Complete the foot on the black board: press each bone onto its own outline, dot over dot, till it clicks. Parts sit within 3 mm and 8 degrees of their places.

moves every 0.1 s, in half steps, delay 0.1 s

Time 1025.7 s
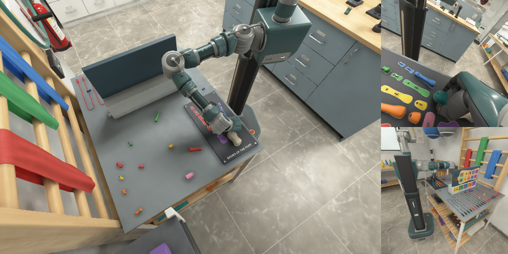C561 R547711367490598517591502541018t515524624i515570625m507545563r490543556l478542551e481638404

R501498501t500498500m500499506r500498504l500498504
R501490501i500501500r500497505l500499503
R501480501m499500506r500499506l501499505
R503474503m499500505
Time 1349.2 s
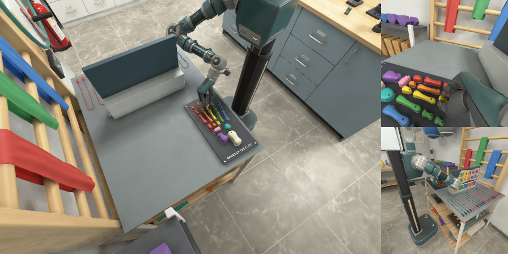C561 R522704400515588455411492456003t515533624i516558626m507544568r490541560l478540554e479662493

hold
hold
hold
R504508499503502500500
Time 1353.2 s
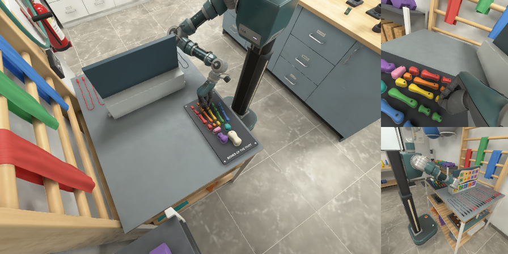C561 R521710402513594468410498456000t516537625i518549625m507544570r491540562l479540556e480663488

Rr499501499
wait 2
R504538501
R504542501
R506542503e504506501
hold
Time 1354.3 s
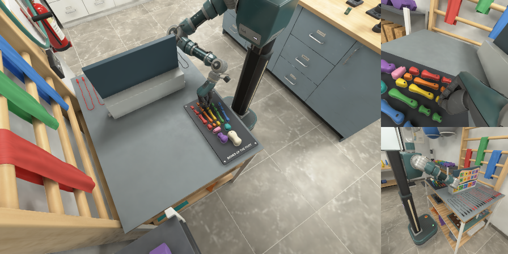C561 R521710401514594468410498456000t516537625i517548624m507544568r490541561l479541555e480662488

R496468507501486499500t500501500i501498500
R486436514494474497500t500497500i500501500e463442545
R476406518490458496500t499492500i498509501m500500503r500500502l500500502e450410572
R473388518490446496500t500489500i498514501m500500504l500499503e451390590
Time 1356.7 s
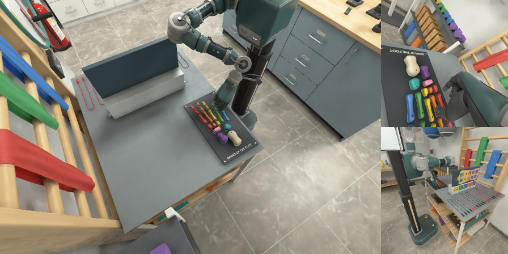C561 R537688383475597500461490408025t515519625i515574626m507544574r490540566l478539560e487620441

hold
hold
R496478501496500496500t500503500i500497500
R490454507493502493500t500506500i500494500
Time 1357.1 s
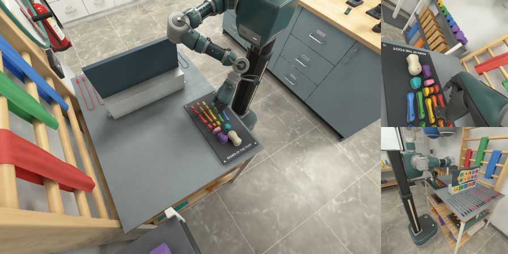C561 R537690383475597499463490408025t515519625i515574626m507544574r490540566l478539560e486620441

R482432513492504489500
R474418517490504484500t500505500i500495500
R463404522487504482500t500503499i500496499e449450582
R453396529485504482500t500508498i501492498m500500498r500500499l500500498e447450600
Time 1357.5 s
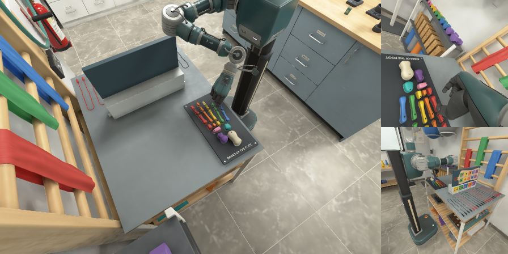C561 R533676385483598493461487409016t515525625i515569626m507544574r490540566l478539560e479615450

R443394536483504480500t500502500i500498500m499500500r500500501l501500500e450460620
R433402541483506480500t500505499i500495499m500500499r500500499l501500499e454468638
R423412545483506480500t501509498i501491498m500500497r500500497l501500497
R419420549483504480500t499497501i499503501m500500501r500500501l500500501
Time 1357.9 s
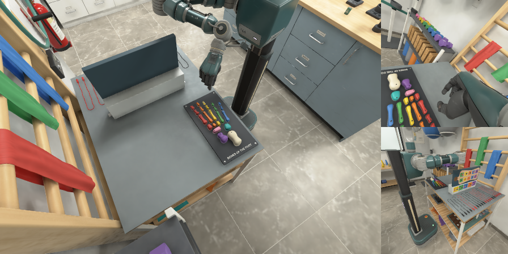C561 R521654392497598482455483412009t515530624i516564625m506543573r490540566l479539559e468605475

R411430552483504480500r500500502
R403442556482506482500r500500502l500500502e510510661
R401454559482506482500
R398462562482504482500
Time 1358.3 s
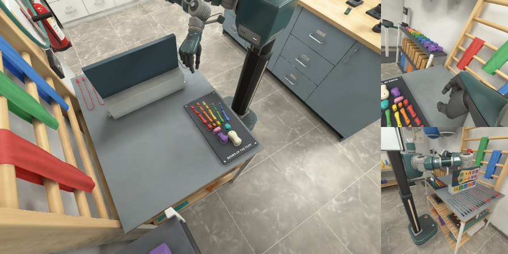C561 R501639402511594469449479417012t515528625i515566626m506544574r490540566l479539560e466606510

R395474562482504482500
R394480560480506483500
R403488556482506484500
R415492550485504487500
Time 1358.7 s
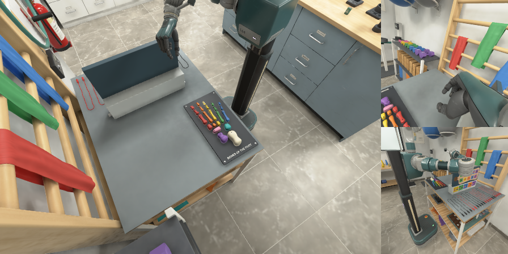C561 R479632415523587456443475422013t514527625i515566626m506544574r490540566l479539559e475611537

R432496539487504490500
R450500529492504491500
R476500515496502496500
hold
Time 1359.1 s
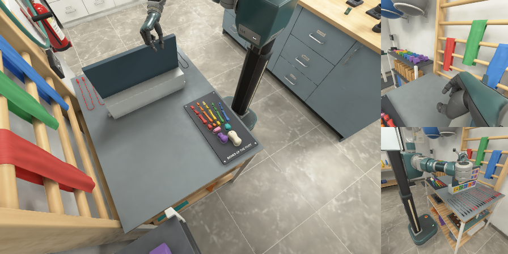C561 R463631424529580447438473426013t514527625i515566626m506544574r490540566l479539559e481614547

hold
hold
hold
R506500500
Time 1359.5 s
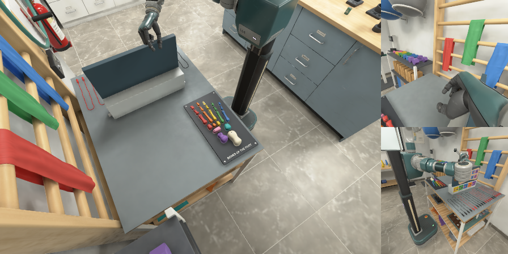C561 R462631424529579446438473426013t514527625i515566626m506544574r490540566l479539559e481614548

R507500499
hold
R504500499
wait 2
B500501500
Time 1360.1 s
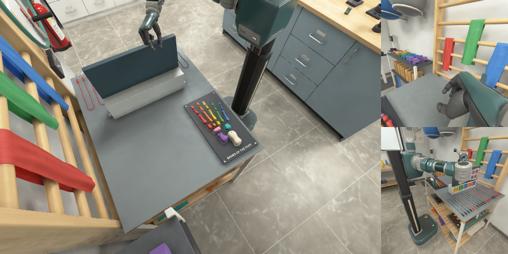C561 R462631424529579446438473426013t514527625i515566626m506544574r490540566l479539559e481614548

B500504498
B499508496
B499513494
B498517493
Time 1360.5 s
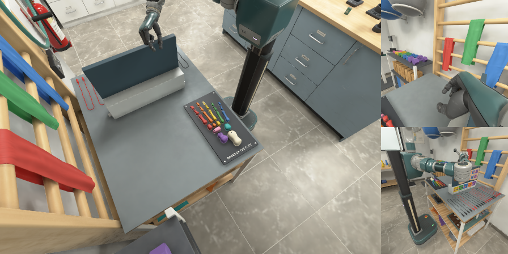C561 R463631424529579446437473427013t514527625i515566626m506544574r490540566l479539559e483614547

B498522491
B498526489
B498530486
B497533485
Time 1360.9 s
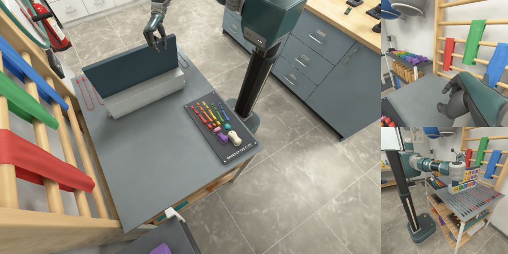C561 R468631421527579446436473428013t514527625i515566626m506544574r490540566l479539559e491614543

B497537483
B497541482
B497544480
B497548479
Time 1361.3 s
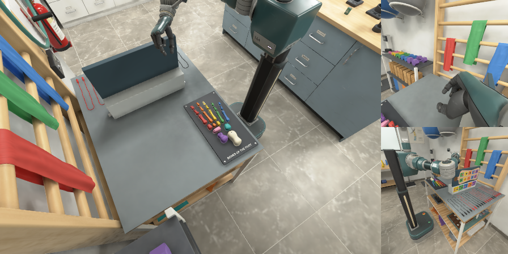C561 R478631415524579444432473432013t514527625i515566626m506544574r490540566l479539559e510614535

B496551477
B496554475
B496557474
B496560473
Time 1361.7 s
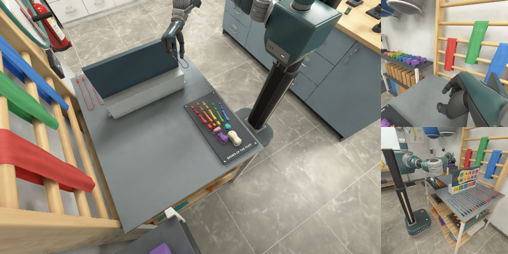C561 R488631407521579443428473437013t514527625i515566626m506544574r490540566l479539559e525614527

B496563472
B496565471
B496567470
B495569469
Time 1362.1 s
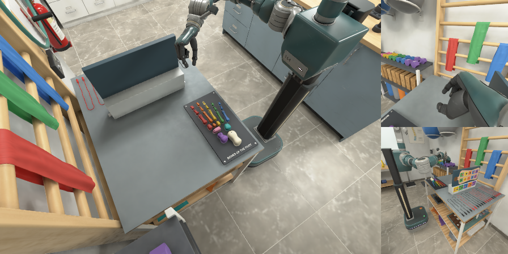C561 R501631396516579441422473443013t514527625i515566626m506544574r490540566l479539559e548614512

B495571468
B496572468
B496573467
B496574467
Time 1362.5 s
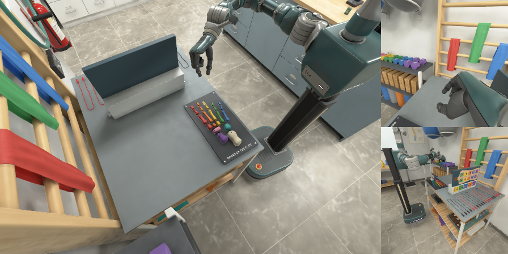C561 R515631383510579440417473451013t514527625i515566626m506544574r490540566l479539559e573614493

B495575466
B495576466
B495576466
B496576466
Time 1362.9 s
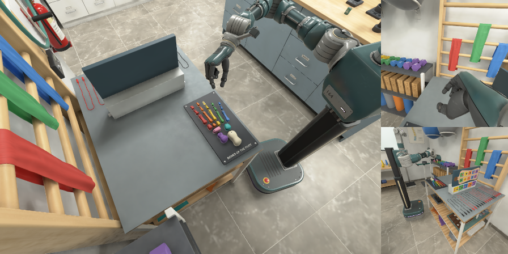C561 R528631367504579439413473459013t514527625i515566626m506544574r490540566l479539559e597614471

B496575466
B495575466
B495574467
B495573467
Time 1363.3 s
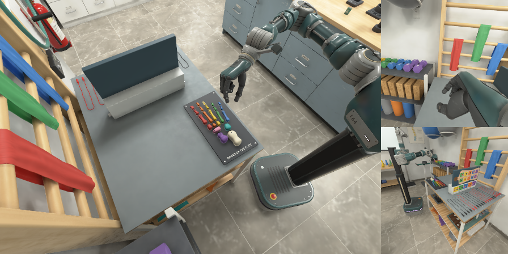C561 R540631347497579439409473470013t514527625i515566626m506544574r490540566l479539559e623614439

B496572468
B496570469
B496569469
B495567470
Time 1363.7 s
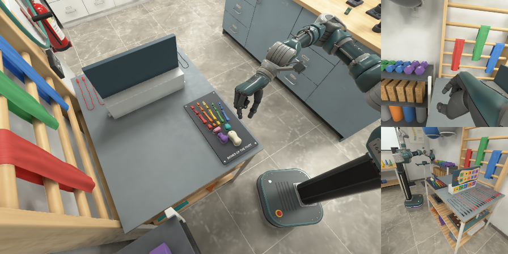C561 R549631329491579440406473479013t514527625i515566626m506544574r490540566l479539559e640614413

B496565471
B496562472
B496559473
B496557474
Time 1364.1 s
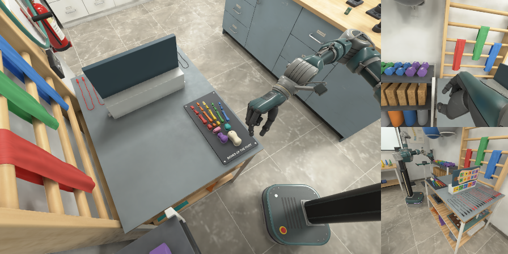C561 R556631313486579441405473487013t514527625i515566626m506544574r490540566l479539559e654614389

B496554476
B496551477
B496547479
B497544480
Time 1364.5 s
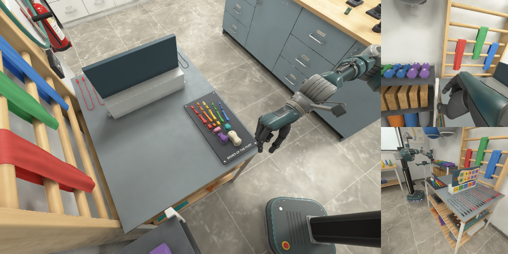C561 R560631299481579442404473494013t514527625i515566626m506544574r490540566l479539559e663614369

B497540482
B497537484
B497533486
B498529487
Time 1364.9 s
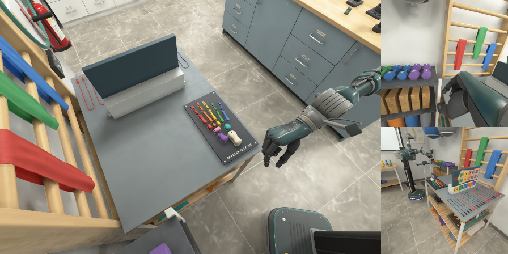C561 R562631290479579443404473498013t514527625i515566626m506544574r490540566l479539559e668614357

B498524488
B499520490
B499516493
B499512495
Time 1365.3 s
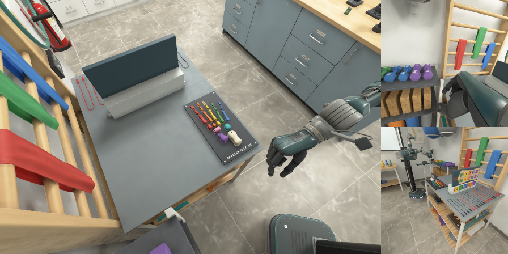C561 R564631283477579444404473502013t514527625i515566626m506544574r490540566l479539559e672614346

B499508497
hold
hold
hold
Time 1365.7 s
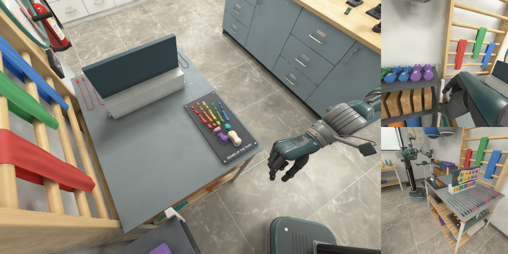C561 R564631280476579444404473503013t514527625i515566626m506544574r490540566l479539559e672614342

hold
R501504493
R501510493e503512500
R501518496e503522500
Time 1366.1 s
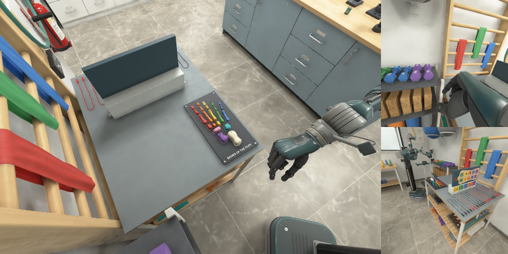C561 R564632281476579444404473503013t514527625i515566626m506544574r490540566l479539559e672615343

R501524499e503530500
R501530499e503534500
R503536497e503540500
R501542496e503544500
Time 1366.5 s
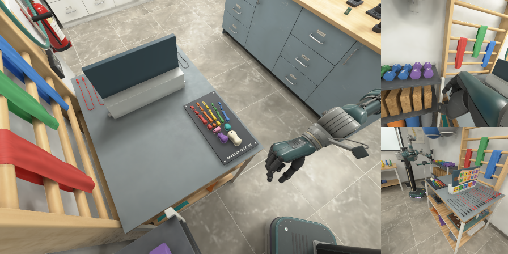C561 R564637281476579444404473503013t514527625i515566626m506544574r490540566l479539559e672620343

R501548496e503548500
R501554496e503550500
R503556497e506550500
R503550497e503548500
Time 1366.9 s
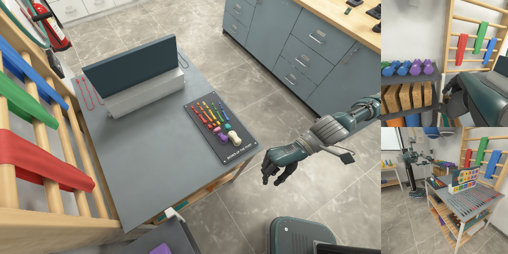C561 R564648281476579444404473503013t514527625i515566626m506544574r490540566l479539559e672630343

R503546497e503546500
R501544496e503544500
R500542497e503544500
R500542497e503544500
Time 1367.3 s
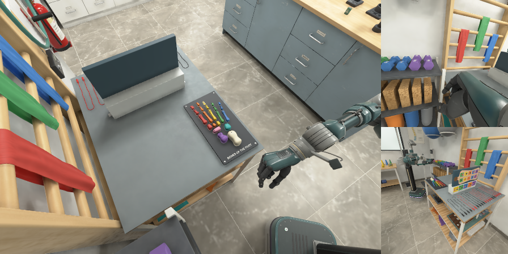C561 R564659281476579444404473503013t514527625i515566626m506544574r490540566l479539559e673640343

R503544497e503546500
R503544497e503546500
R503540497e503544500
R500542497e503544500
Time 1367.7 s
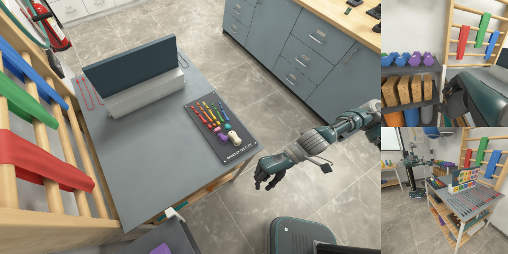C561 R564669281476579444404473503013t514527625i515566626m506544574r490540566l479539559e673650343

R501544496e503546500
R501542496e503546500
R503542497e503546500
R501544499e503546500
